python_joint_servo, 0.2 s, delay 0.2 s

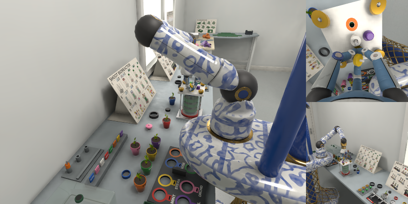R joints -20 60 -90 126 60 65 114, 288 -277 193, -10 -12 -99, -83 56 1, 0, tips 0 -5 146, 6 4 147, -5 5 146. Torso joints 593. Base. Camera 60 607 602, 40 -78 -48, -89 -45 -2
arm.servo_j([-0.353, 1.042, -1.571, 2.204, 1.056, 1.129, 1.983])
arm.gripper.move(0.000)
arm.move_thumb(0.000, -0.005, 0.146)
arm.move_index(0.006, 0.004, 0.147)
arm.move_middle(-0.005, 0.005, 0.146)
torso.move(0.593)
base.move(0.000, 0.000, 0.000)

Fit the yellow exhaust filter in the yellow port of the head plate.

arm.servo_j([-0.340, 1.042, -1.561, 2.204, 1.062, 1.122, 1.973])
arm.gripper.move(0.004)
arm.move_thumb(0.000, 0.008, 0.139)
arm.move_index(-0.011, -0.007, 0.135)
arm.move_middle(0.010, -0.006, 0.135)
